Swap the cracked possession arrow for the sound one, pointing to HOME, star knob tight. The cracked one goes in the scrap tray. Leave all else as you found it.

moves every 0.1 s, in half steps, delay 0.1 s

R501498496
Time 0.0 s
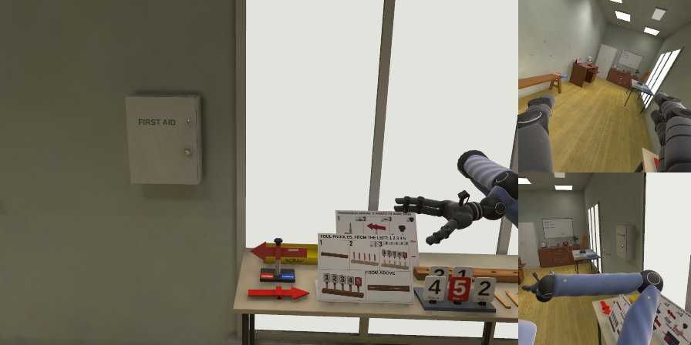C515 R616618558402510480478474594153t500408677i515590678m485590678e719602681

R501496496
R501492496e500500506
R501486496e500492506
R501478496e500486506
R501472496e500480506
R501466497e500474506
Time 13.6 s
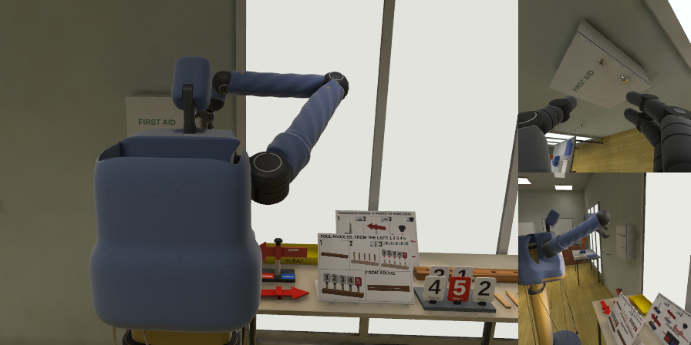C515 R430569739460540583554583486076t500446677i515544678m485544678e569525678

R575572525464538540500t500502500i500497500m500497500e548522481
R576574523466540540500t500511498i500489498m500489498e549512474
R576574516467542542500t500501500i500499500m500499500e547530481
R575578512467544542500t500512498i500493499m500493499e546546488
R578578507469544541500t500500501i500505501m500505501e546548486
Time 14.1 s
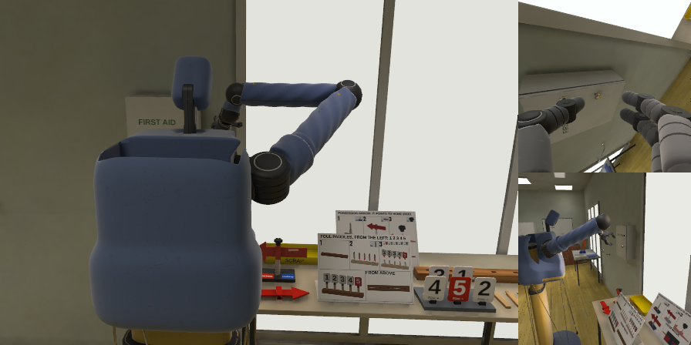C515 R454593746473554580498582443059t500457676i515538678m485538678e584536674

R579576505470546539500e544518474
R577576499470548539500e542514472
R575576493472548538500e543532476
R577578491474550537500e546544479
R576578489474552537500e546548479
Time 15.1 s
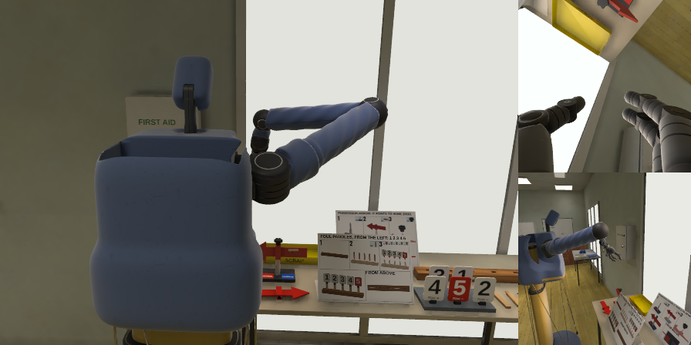C515 R499639739495579561405515473062t500457677i515541678m485541678e605550660

R567576458478560532500e539544471
R566576455480562529500e532520469
R562574456479562527500e528506468
R553574467477564526500e518520484
R547580483472566525500e510536499
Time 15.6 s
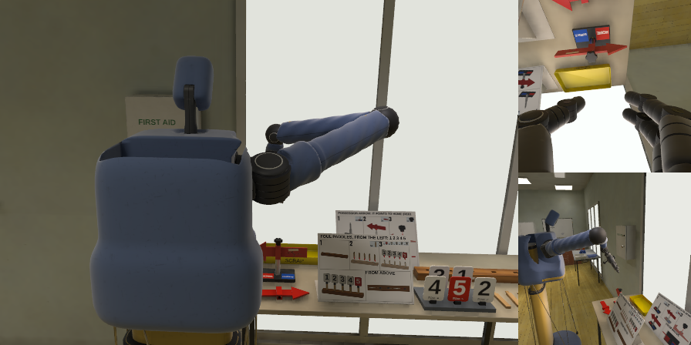C515 R518661728502589545406486532062t500457677i515541678m485541678e612557654

R537586505467566523500e494540521
R526586523464564519500e480542538
R516582533463558516500e472542546
R509578535466550513500e465544550
R504560526473536508500e473538540
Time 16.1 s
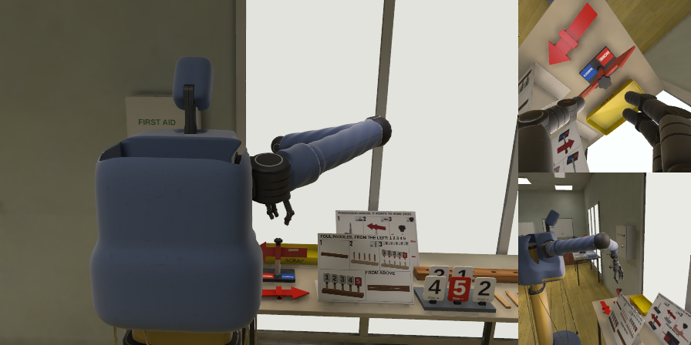C515 R525683733503599514439491579062t500457677i515541678m485541678e608565662

R502546514481526506500e481530527
R502526506490516503500e488524516
R500512500496508501500e494516508
R497504499498502501500
hold
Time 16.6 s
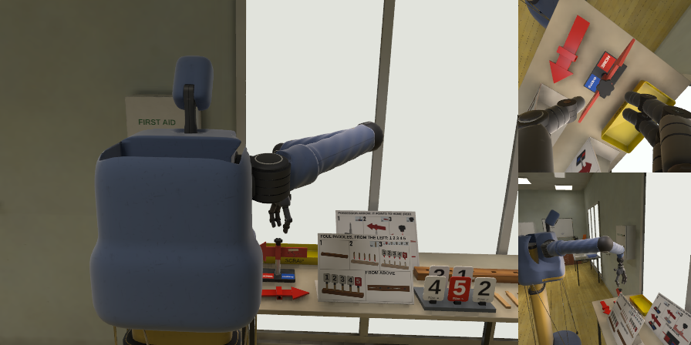C515 R526693736500600500455500589062t500457677i515541678m485541678e603572669

hold
hold
hold
R497496497
R496494495
hold
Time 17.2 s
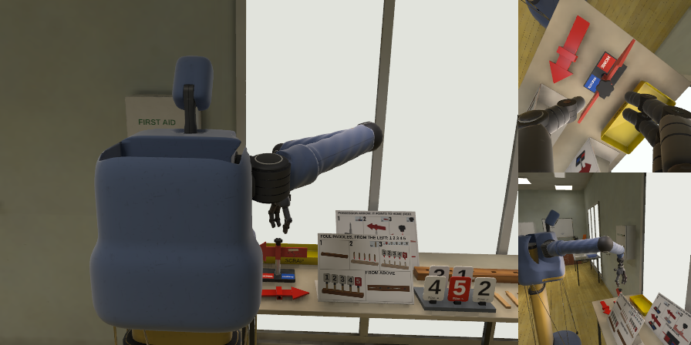C515 R525693736500600500455500589062t500457677i515541678m485541678e603572669

hold
hold
R494508495t500501500i500499500m500499500
R491520492t500509498i500494499m500494499
R489538491t500504500i500497500m500497500
R488550489t500508499i500494499m500494499
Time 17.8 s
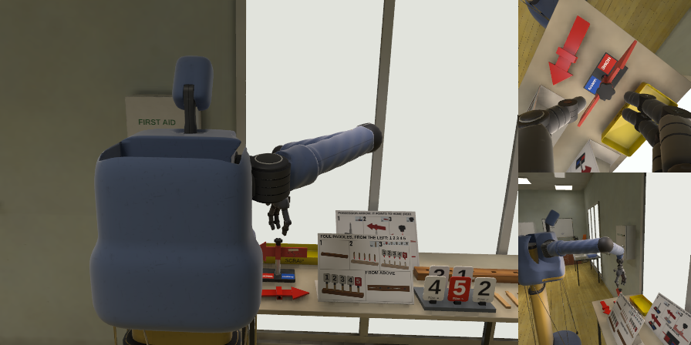C515 R525697735500600500455500589055t500461676i515539678m485539678e602573669

R489552491t500517496i500486497m500486497
R494546494t500504500i500497500m500497500e494524508
R496532495t500495501i500503501m500503501
R497516497i500507502m500507502
hold
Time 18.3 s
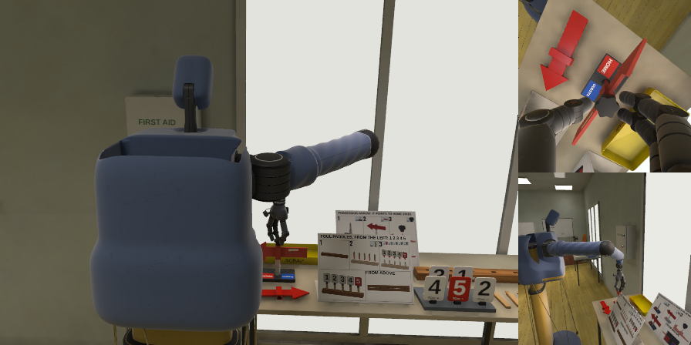C515 R523710733500600500455500589048t500465676i515535678m485535678e601580672

R499498498
R497498499
hold
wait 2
R499496498t500508500i500492500m500492500
Rt500511500i500488500m500488500
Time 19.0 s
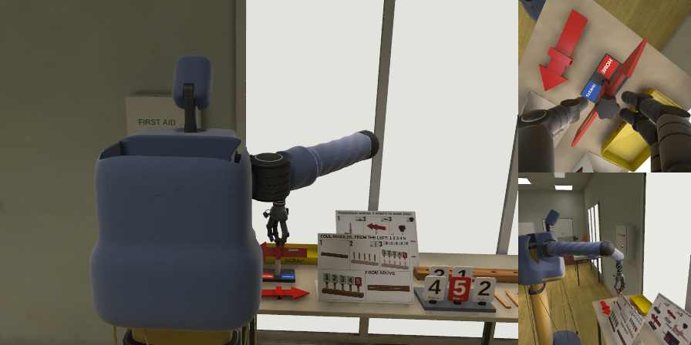C515 R523710733500600500455500589051t500462676i515536678m485536678e601581672

Rt500511500i500488500m500488500
Rt500511500i500489500m500489500
R497498499500498500500t500501499i500499499m500498499
R499498496t500507497i500495497m500493497
R499498496t500515493i500490495m500488495
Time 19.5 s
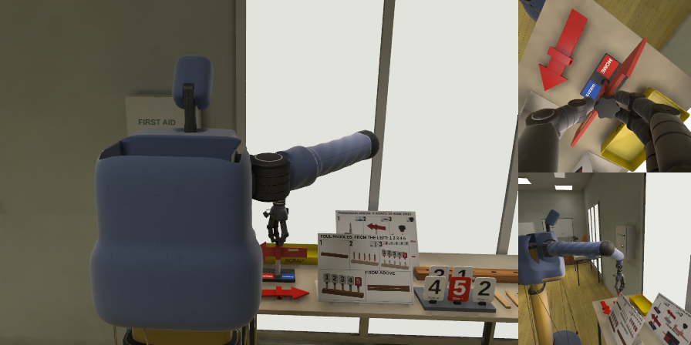C515 R523710734500600500454500589032t500473677i515526678m485528679e601581672

R499498498500492500500t500513495
R499496498500458500500t500514495i500489497m500487496
R499494498502422499500t500508497i500494498m500491497e493484504
R500496500502408499500t500510497i500493498m500490497
R498494501499406498500t500513495i500491497m500488496
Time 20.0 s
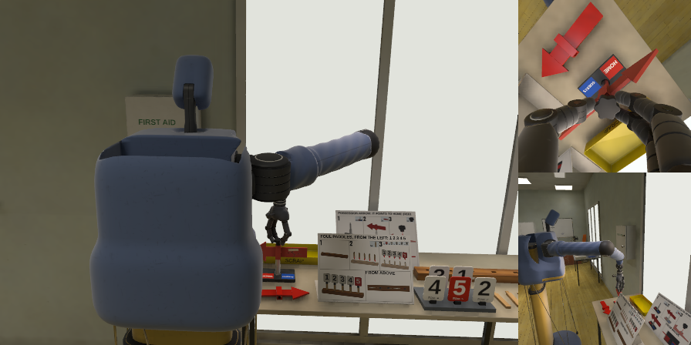C515 R524710734500600501422499563030t500474675i515525677m485527678e600578672

R498494501499406498500t500514495i500490497m500487496e490482507
R496496501500406500500t500517494i500487496m500485495
R496494501500406500500i500488497m500485496e493478504
R496494501500404500500
R494494502500406500500e488478508
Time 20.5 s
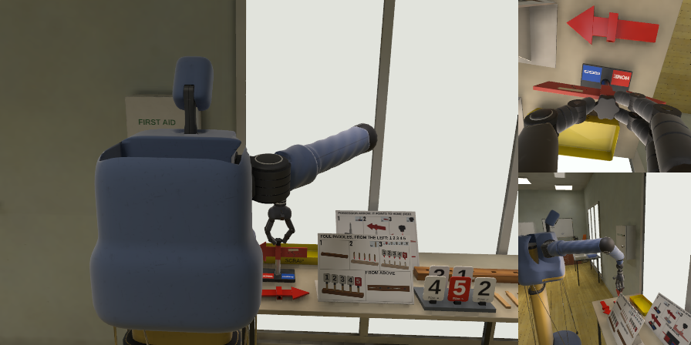C515 R524710734500600500403500477029t500474675i515524677m485526678e598572674

R494496500500406500500
R492496500500404500500e488480508
R492496500500404500500e486478509
R491496499500406500500e486478509
R491496497500406500500e484478509
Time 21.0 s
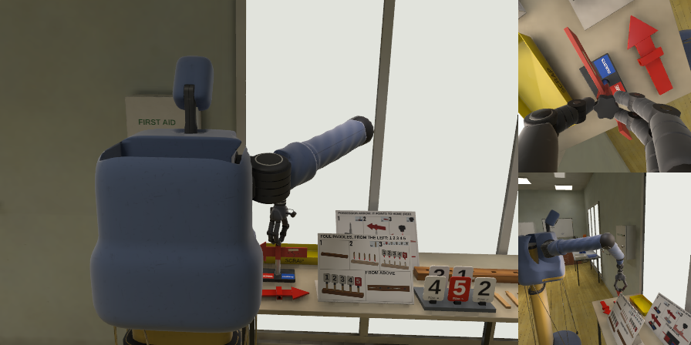C515 R524710735500600500450500413029t500473676i515523677m485526678e594566676

R489496497500404500500e484478509
R488496495500404500500e482478510
R490496495501404502500e483478507
R489496493500402500500e483476507
R489496493500402500500e478478511
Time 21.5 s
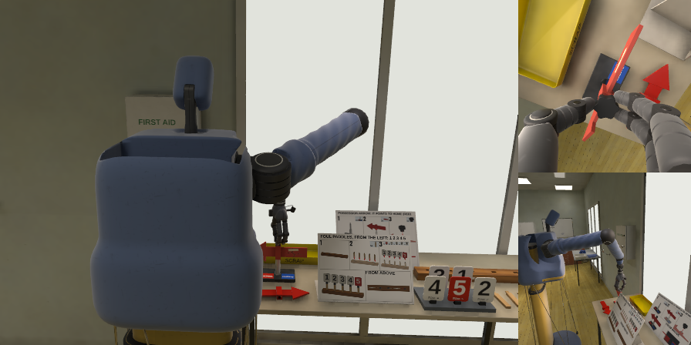C515 R523710736500600500548500412029t500473676i515523677m485526678e588557678

R489496493498402501500e481474508
R491496490500400500500e480476508
R493496490500400500500e478476509
R493496490500402500500e476478510
R495496491500402500500e475474508
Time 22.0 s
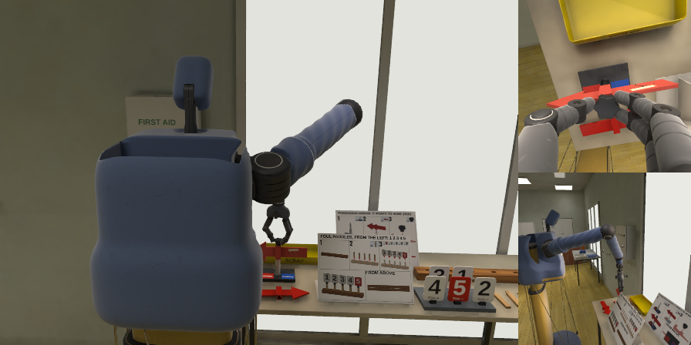C515 R522710735501600500599499488029t500474675i515524677m485526678e582549681

R495496491498402501500
R497496490498402501500e481488508
R497496490500416500500e498496501
R500496492500454500500e503508501
Re503508501
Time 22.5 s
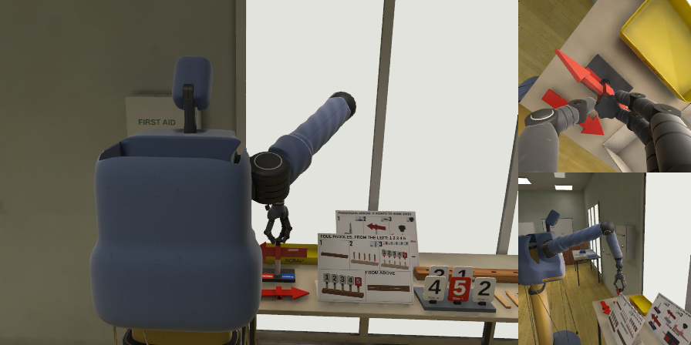C515 R522710734501600501574499567029t500475675i515525678m485527678e578544682

hold
hold
R497496499500500500500
hold
hold
hold
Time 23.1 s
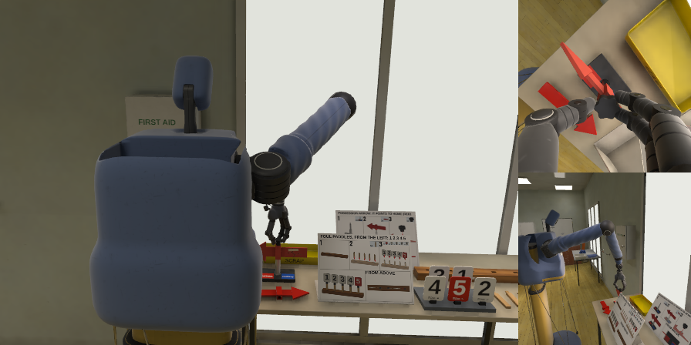C515 R522710734500600501573499569029t500475675i515524678m485527678e578544682

R497498499500500500500
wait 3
R498496494t500514495i500490497m500487496e508516500
R498496492498502501500t500506499i500496499m500494499e518522497
Rt500499500i500501500m500501500e520524496
R498496492500508500500t500498500i500502500m500502500e524534495
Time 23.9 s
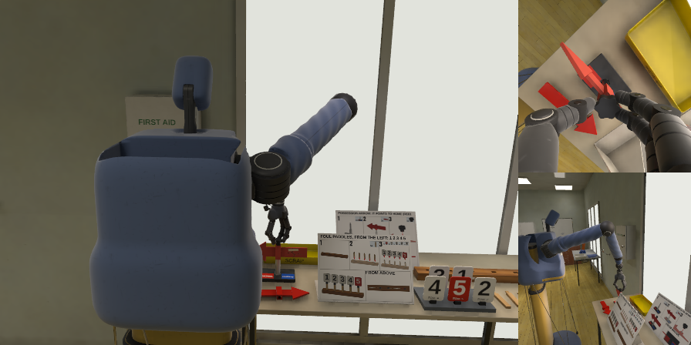C515 R522710734500600500573500568030t500474676i515525678m485528678e581547681

R496498495500540500500t500497500i500503500m500503500e555572483
R497498497500576500500t500496500i500503500m500503500e563592481
R501498497500594500500t500493500i500507499m500505499
R498498501500596500500t500493500i500507499
R494498502500594500500t500495501i500506500m500503500
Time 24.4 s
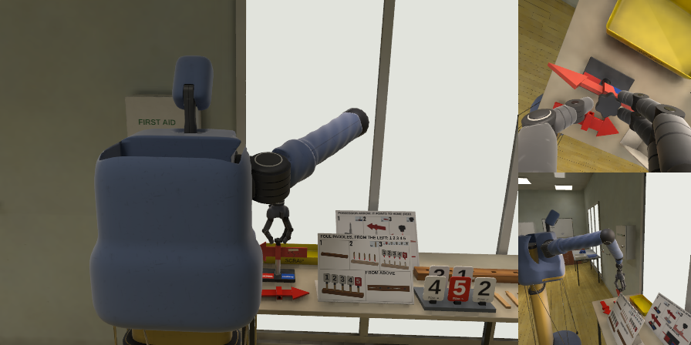C515 R522710734500600500599500517042t500468676i515532678m485533678e592562677

R496498501500594500500i500502501e511530496
R498496501500594500500m500499500
R500498500500594500500i500498500m500499500
R502498499500594500500e513528494
R500498500500594500500i500499500
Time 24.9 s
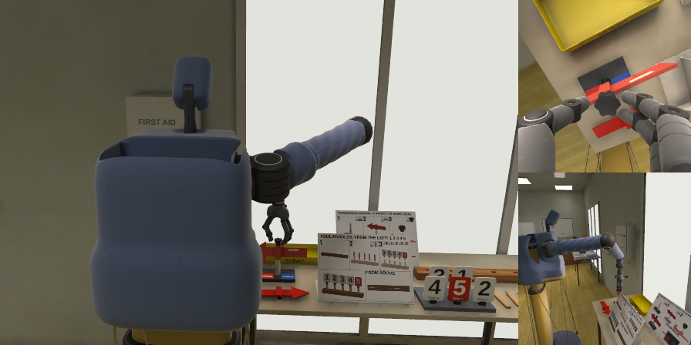C515 R522710735500600500574500432048t500464677i515535678m485535678e596570675

R500496500500596500500
R500496500500594500500e509524495
R499498498499594498500
R499496498499594498500
R501498497500594500500e512526492
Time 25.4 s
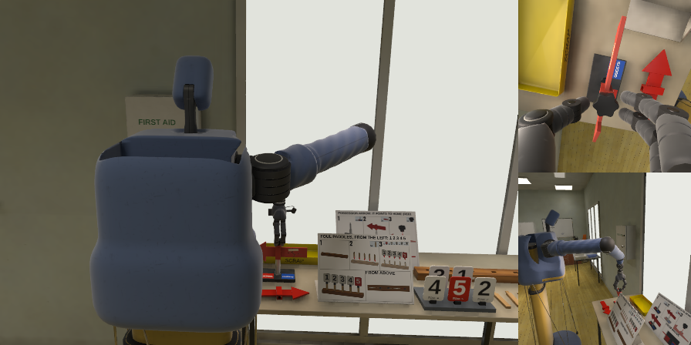C515 R523710735500600500491500400048t500464677i515535678m485535678e598576674

R501498496500592500500
R499496496500588500500
R499498496500588500500e503508497
R499498496500592500500
R499496496500592500500e503512497
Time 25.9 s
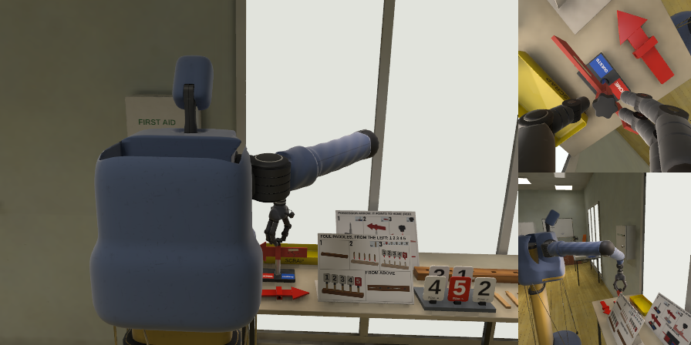C515 R523710735499600500423499437048t500464677i515535678m485535678e600579672

R501496496500592500500
R499496496500594500500
R498498494500594500500e506522494
R496498495500594500500
R494496495500594500500
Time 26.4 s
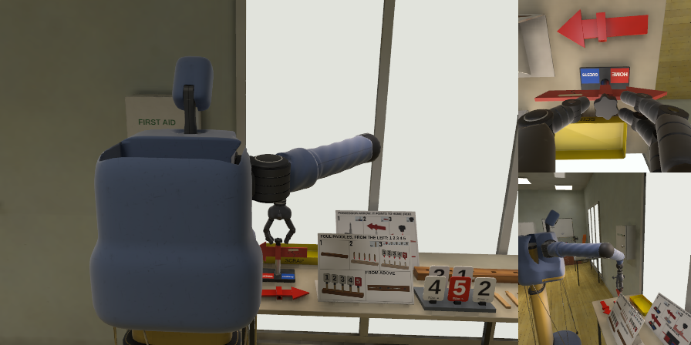C515 R524710734499600500405499531048t500464677i515535678m485535678e602585670

R495496497500594500500e504516499
R497498497500594500500
R495498497500594500500
R496502495498582501500e502522499
R497496499500546500500
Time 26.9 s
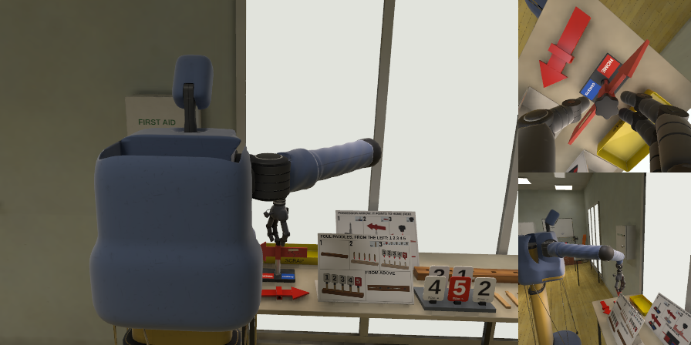C515 R523710734500600500465500594048t500464677i515535678m485535678e603589670

hold
hold
hold
Rt500506500i500494500m500494500e499494503
Rt500512500i500488500m500488500e497484503
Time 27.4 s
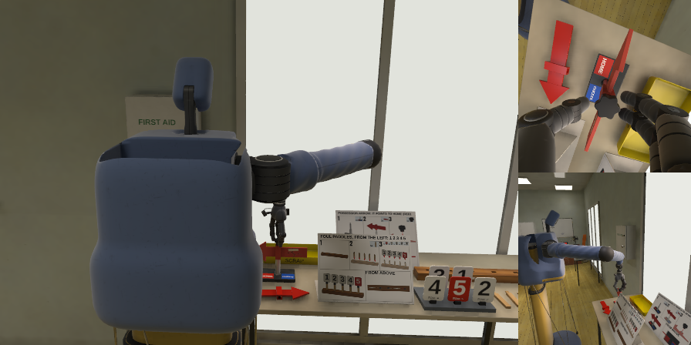C515 R523710734500600500477500597048t500465677i515535678m485535678e603589670

Rt500512500i500488500m500488500
R497498497500498500500t500502500i500499500m500499500
Rt500502498i500498498m500497498e495488506
R499498496500492500500t500508496i500494497m500493497e495484504
R497496499500460500500t500512495i500490496m500489496
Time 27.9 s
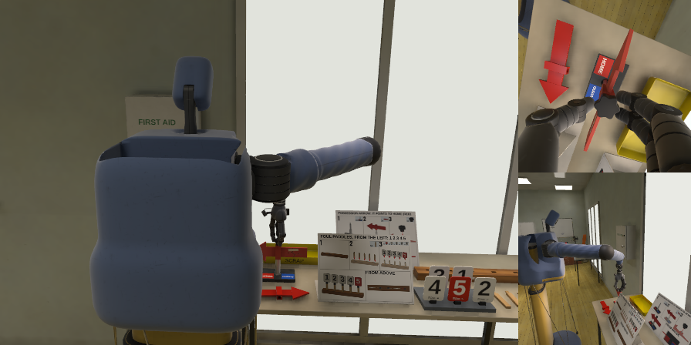C515 R523710734500600500476500597033t500473677i515528678m485528678e602586671

R499496498500426500500i500490497m500490497
R499494498500410500500t500512496i500490497m500489497e495484504
R497494499500406500500i500490498
R497494499502404499500t500511497
R497494499502404499500m500490498e493484504
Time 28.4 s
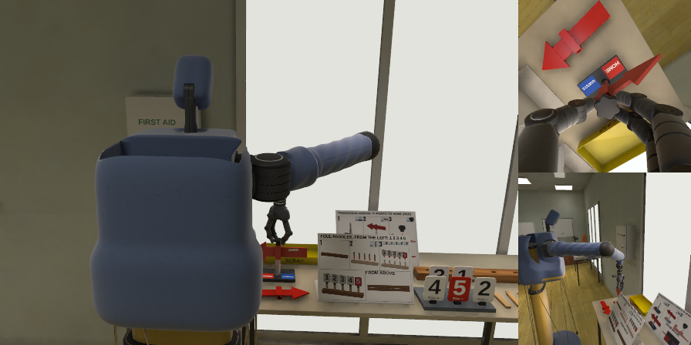C515 R524710734500600500417500555030t500474676i515526677m485526677e601581672

R497496499500406500500e495492504
R496496499500410500500
R496496499500412500500
R496496499500410500500
R496496499500408500500e490484507
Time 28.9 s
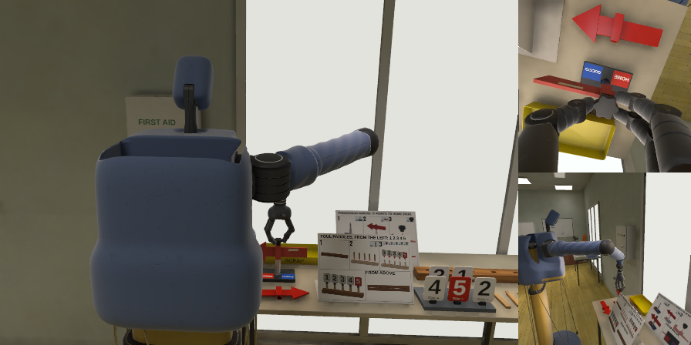C515 R524710735500600500405500470030t500473676i515525678m485525678e600577673

R494496500500404500500
R494496500500404500500
R493496498500406500500e488478508
R493496498500406500500
R491496499500406500500
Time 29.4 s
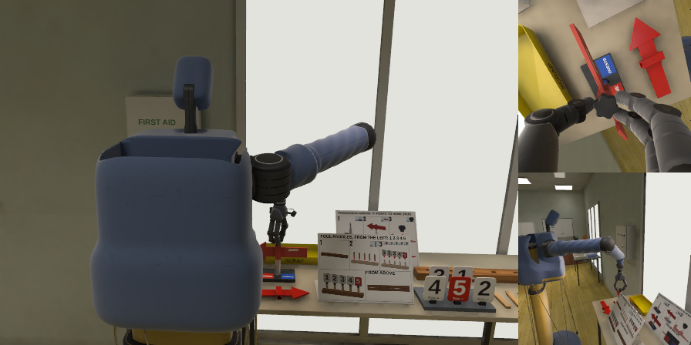C515 R524710735500600500465500406030t500473676i515525678m485525678e596571675

R491496497500404500500e488482508
R491496497500404500500e486476509
R492496496500406500500e484478509
R492496494500404500500
R492496494500404500500
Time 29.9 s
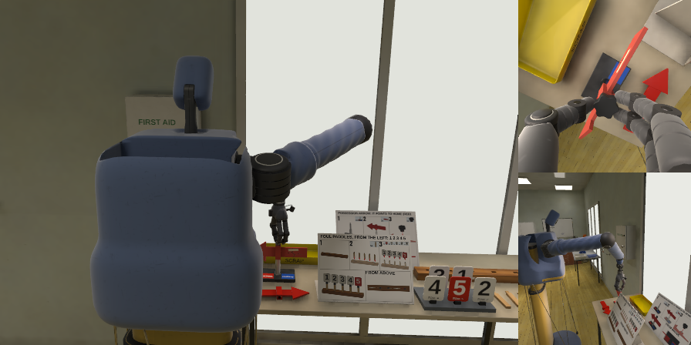C515 R523710735500600500553500415030t500473676i515525678m485525678e593564677

R492496494500404500500e487478506
R491496492498406501500e480474510
R493496492498406501500e483476507
R493496492500406500500e487476504
R495496491500406500500e487476504
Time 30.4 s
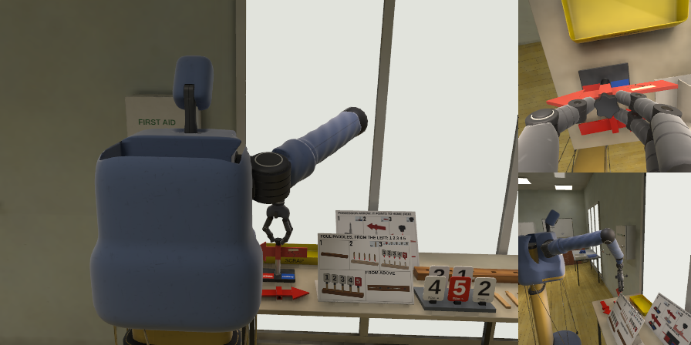C515 R522710735500600500600499491030t500474676i515526678m485526678e588556679

R496496493500404500500e481478508
R496496493500404500500e480478508
R498496492498418501500e487482504
R496496495498454501500e494492502
R496496495500486500500
